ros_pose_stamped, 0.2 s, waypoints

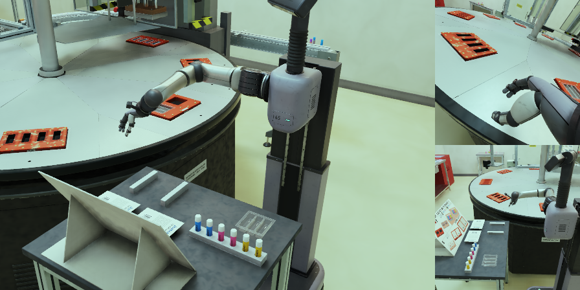R 366 -563 995, 44 -17 -88, -46 -88 -6, 40, tips 13 13 104, 20 66 106, 6 66 105, -9 34 55. Base. Camera 1545 567 1791, -76 -45 -47, -52 85 3
pose: {position: {x: 0.3662, y: -0.5633, z: 0.9952}, orientation: {x: 0.940, y: -0.239, z: 0.242, w: 0.027}}
gripper: {position: 0.0401}
thumb: {thumb_x: 0.0126, thumb_y: 0.0132, thumb_z: 0.1042}
index: {index_x: 0.0200, index_y: 0.0658, index_z: 0.1056}
middle: {middle_x: 0.0055, middle_y: 0.0660, middle_z: 0.1053}
ring: {ring_x: -0.0085, ring_y: 0.0340, ring_z: 0.0552}
base: {forward: 0.0000, left: 0.0000, turn_left: 0.000}

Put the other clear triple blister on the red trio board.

pose: {position: {x: 0.4411, y: -0.5099, z: 1.0008}, orientation: {x: 0.954, y: -0.124, z: 0.272, w: 0.007}}
gripper: {position: 0.0416}
thumb: {thumb_x: 0.0127, thumb_y: 0.0133, thumb_z: 0.1042}
index: {index_x: 0.0210, index_y: 0.0660, index_z: 0.1053}
ring: {ring_x: -0.0085, ring_y: 0.0340, ring_z: 0.0553}
base: {forward: 0.0008, left: 0.0003, turn_left: 0.000}
